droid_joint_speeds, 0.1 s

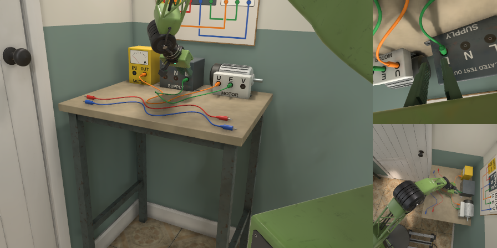R joints -6 52 91 97 -41 -52, 1050 -55 83, 45 -61 -65, 80 60 0, 24. Torso joints 653. Base. Camera -90 436 336, 86 -37 -35, -39 -92 3

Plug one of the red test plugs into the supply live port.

[-0.10, -0.05, 0.11, 0.42, -0.53, 0.26, 0.77, 0.001, 0.000, 0.000, 0.00]
